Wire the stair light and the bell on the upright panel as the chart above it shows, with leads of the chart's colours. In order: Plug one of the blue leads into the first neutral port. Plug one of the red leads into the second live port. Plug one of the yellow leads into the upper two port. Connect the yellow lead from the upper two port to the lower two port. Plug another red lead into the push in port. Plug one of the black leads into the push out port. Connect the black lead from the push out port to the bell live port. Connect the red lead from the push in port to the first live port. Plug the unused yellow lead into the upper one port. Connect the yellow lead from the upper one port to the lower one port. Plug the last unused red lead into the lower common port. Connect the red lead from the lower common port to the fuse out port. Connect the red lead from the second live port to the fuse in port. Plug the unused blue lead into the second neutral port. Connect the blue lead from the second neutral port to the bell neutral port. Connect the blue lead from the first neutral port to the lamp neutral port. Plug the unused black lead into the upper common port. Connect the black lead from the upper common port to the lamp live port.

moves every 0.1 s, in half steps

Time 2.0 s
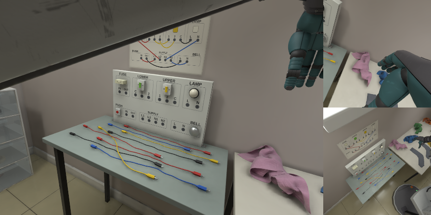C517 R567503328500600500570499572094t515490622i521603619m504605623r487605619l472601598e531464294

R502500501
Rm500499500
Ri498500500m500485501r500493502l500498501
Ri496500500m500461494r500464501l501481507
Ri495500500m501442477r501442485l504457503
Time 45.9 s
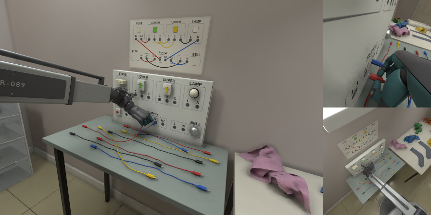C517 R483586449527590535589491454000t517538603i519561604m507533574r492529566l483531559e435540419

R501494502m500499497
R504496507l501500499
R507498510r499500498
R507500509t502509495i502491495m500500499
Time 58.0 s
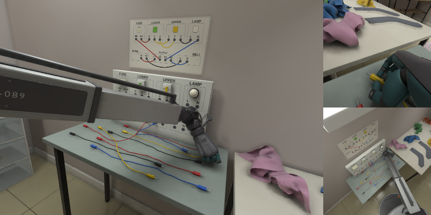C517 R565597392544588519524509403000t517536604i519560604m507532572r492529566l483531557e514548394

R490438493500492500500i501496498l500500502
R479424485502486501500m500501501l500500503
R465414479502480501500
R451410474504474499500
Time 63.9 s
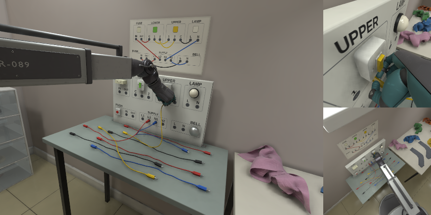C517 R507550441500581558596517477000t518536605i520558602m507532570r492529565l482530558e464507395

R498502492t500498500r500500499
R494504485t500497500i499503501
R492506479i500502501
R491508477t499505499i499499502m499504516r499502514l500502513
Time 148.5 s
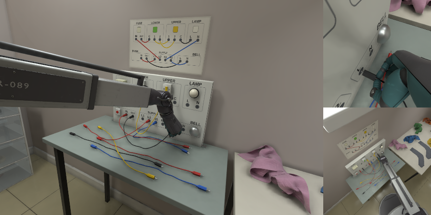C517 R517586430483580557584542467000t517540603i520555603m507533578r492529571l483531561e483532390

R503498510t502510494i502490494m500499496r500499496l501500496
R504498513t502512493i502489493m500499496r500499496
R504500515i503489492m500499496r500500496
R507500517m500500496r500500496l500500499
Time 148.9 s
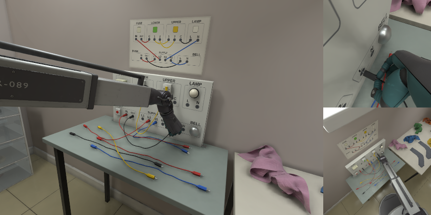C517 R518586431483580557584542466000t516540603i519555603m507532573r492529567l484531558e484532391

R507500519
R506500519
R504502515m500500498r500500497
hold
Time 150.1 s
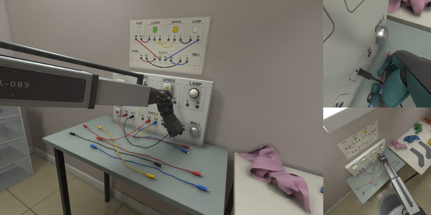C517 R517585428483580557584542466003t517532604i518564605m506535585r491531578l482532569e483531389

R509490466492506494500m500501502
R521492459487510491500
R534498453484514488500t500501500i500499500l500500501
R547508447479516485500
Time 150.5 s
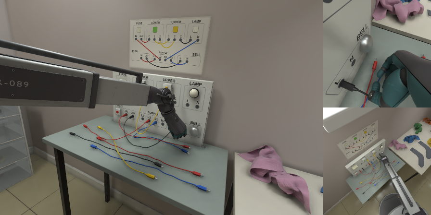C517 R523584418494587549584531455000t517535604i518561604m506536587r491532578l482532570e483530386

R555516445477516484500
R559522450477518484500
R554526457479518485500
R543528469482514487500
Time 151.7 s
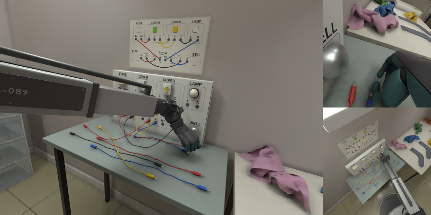C517 R539594406516595527577505436000t517535604i518561604m506536587r491532578l482532570e490541390

R506510507500504500500
R510520512500506500500
R507528510500506500500
R504530505500506500500
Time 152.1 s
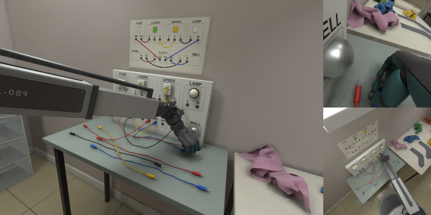C517 R541598407517595526574505433000t517535604i518561604m506536587r491532578l482532570e492545393

R502526501
R500520500
R498510494502494499500
R496504487500488500500
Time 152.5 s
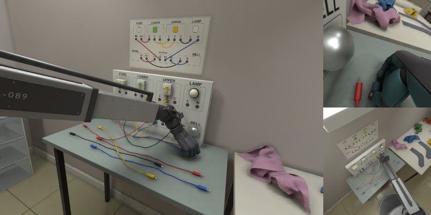C517 R540602407517595527575505435000t518535604i518561604m506536587r491532578l482532570e491548393

R494502479500482500500
R493500475500476500500
R492500473500470500500
R492500473500466500500
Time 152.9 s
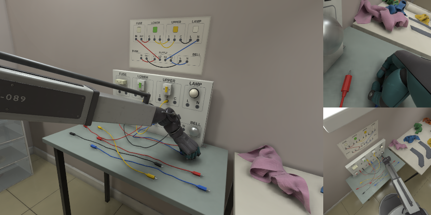C517 R538602402511595530587505450000t518535604i518561604m506536587r491532578l482532570e489548383

R494500471500466500500
R492500471500466500500
R492500473502468499500
R493502475502474499500
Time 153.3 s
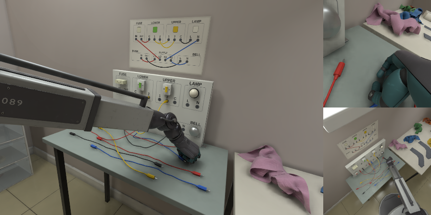C517 R536602396504595532596505473000t518535604i518561604m506536587r491532578l482532570e488548371

R496502478500480500500
R496498485500486500500
R500490494500492500500
R503480503
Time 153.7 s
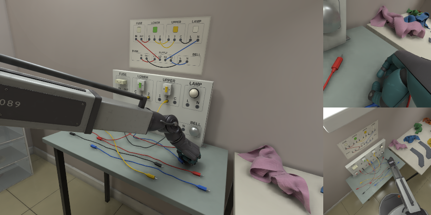C517 R536600393501595532598505482000t517535604i518561604m506536587r491532578l482532570e487547365

R505472511
R506470513
R504480507
hold
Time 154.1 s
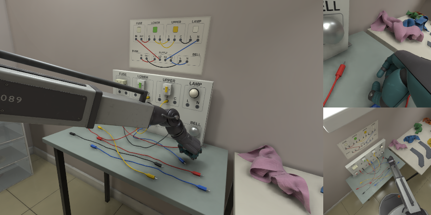C517 R536595395501595532598505482000t517535604i518561604m506536587r491532578l482532570e488542366

hold
hold
R497500511t500501500
R494500523502500499500t501503498i501496498m500500499
R490500532504500499500t500501500i500499500m500500501
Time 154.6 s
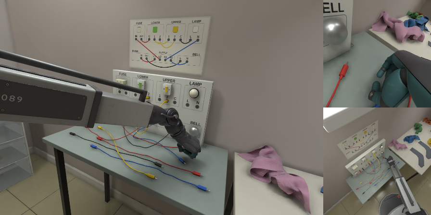C517 R536595397502595532598504482000t517536604i519560604m506536587r491532578l482532570e487542368

R488498537506500498500t500502499i500498499m501500500
R484498546506500498500t500506497i501494497m500499497r500499496l501500498
R483502551507500496500t500499500i500499500m500500499r500499500l500500501
R484504554511500495500t500499501i500501501m499500501r500500501
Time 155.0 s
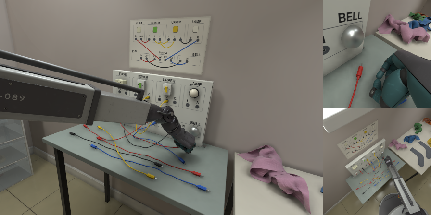C517 R532595407504593536598503482000t518540602i519555602m506536585r491531577l482532569e484543375

R484508554515502494500m500501502r500500501l500501502
R487512548515502494500
R491516540513500494500
R496522528
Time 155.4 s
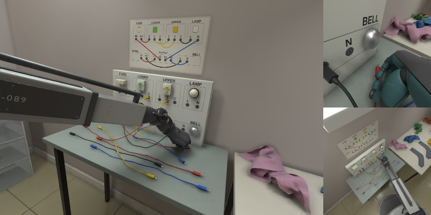C517 R529597418508589545598501482000t518537604i519558604m506537587r491531579l482532570e480548380

R499526517
R500524508
R501518502
R501508496
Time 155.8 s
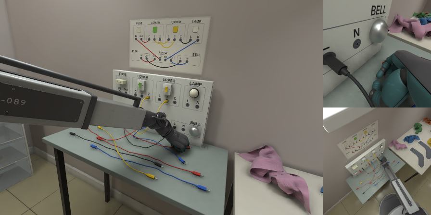C517 R529602420508588546598500482000t518537604i519558604m506537587r491531579l482532570e480552383

R500504492
R498504486500500500500
R497502482
R496502480
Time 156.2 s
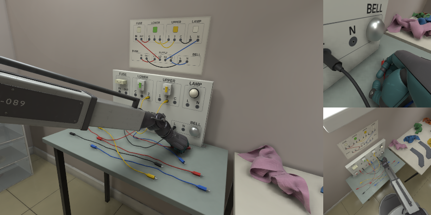C517 R528602418509588546598500482000t518537603i519558604m506537587r491531579l482532570e479552380

R496502480
R497502482t499500501
R498500486
R501492496t499499501
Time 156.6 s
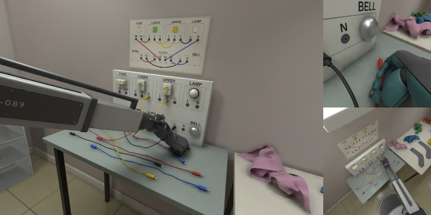C517 R527602414509588546598500482000t518538604i519559604m506537587r491531579l482532570e478552377

R503480503t499499501
R501472502
R499470496
R501480496
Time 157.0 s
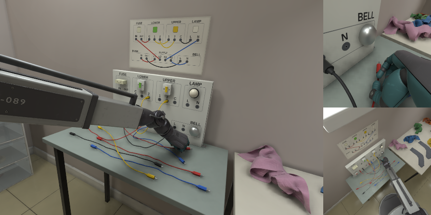C517 R527597414509588546598500482000t517537605i519559604m506537587r491531579l482532570e478548376

hold
hold
hold
R499494498500504500500t500497500i499503501
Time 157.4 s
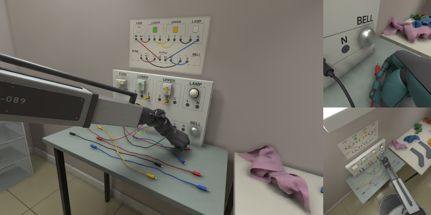C517 R527596414509588546598500481000t517537605i519559604m506537587r491531579l482532570e478547376

R498488494502510499500t501493500i499507501
R498486492502518501500t500490499i498510501
R500488494501524504500t500492500
R502492493501528504500
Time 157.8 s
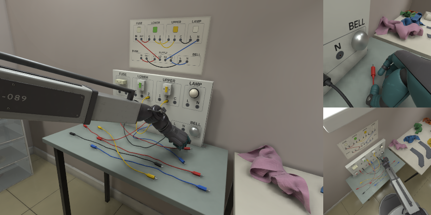C517 R527593412514588546594502467011t517527604i517568605m506537587r491531579l482532570e476544378

R502492491503532503500i500501500
R502494493503536503500
R503496495501536504500
R505500495501536504500
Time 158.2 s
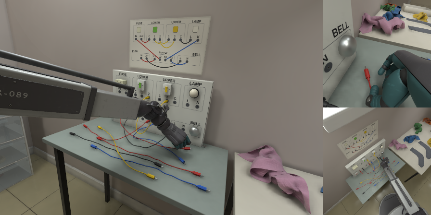C517 R528592410524587543582505444012t517527604i518569605m506537587r491531579l482532570e474543384

R505504495501536504500
R506506498501534502500
R506506500501532502500
R508508500501528504500
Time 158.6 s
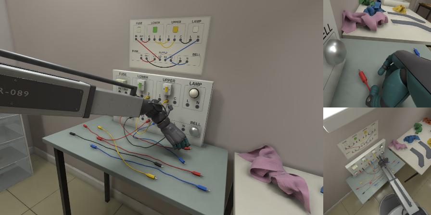C517 R529593410532587537565507425012t517527604i518569605m506537587r491531579l482532570e476543391

R509510502501522504500
R507510502501516502500
R505510503501510502500
hold
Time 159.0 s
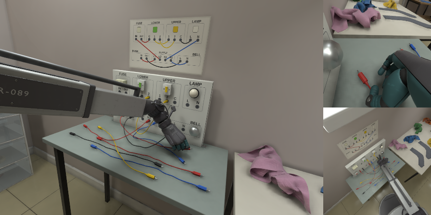C517 R530595410534588534557509418012t517527604i518569605m506537587r491531579l482532570e478545396

R502502501500502500500
hold
hold
R511502503
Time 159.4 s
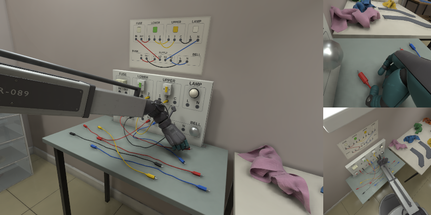C517 R531595410535588533556509418012t517527604i518569605m506537587r491531579l482532570e479545396

R519506509
R525512514
R527516515
R525520514
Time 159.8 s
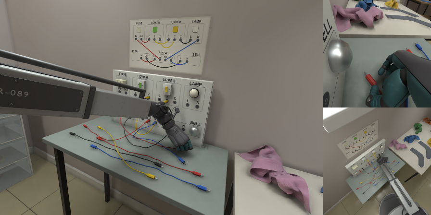C517 R536598413535588533556509418012t517527604i518569605m506537587r491531579l482532570e483547399

R519522509
R512520505
R507518502
R502514501
